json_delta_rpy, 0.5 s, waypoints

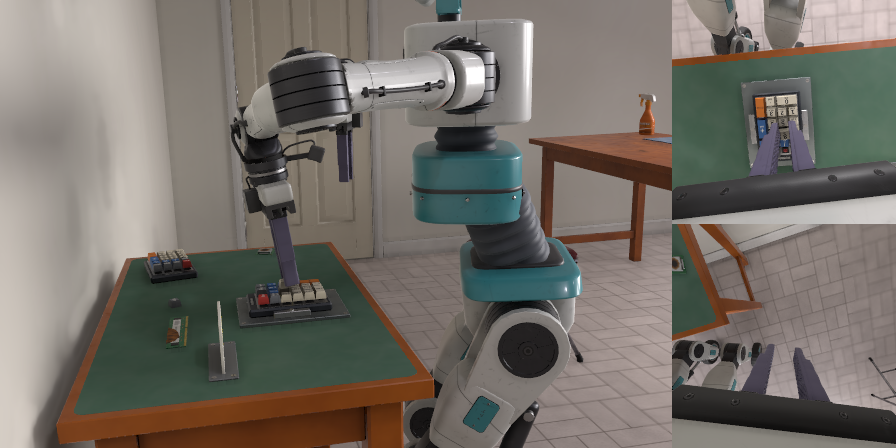R 327 -411 912, 0 0 -100, -9 -100 0, 33. L 335 216 843, -14 -6 -99, -40 92 0, 16. Base. Camera 71 1297 1181, 16 -96 -22, -99 -16 -4

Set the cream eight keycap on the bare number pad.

{"right": {"position": {"x": -0.2, "y": 0.1, "z": 0.0}}, "left": {"position": {"x": 0.8, "y": -1.5, "z": -3.4}, "rotation": {"roll": 0.0, "pitch": 0.0, "yaw": -3.8}, "grip": 0.11}, "base": {"forward": -0.1, "left": 0.1, "turn_left": 0.0}}
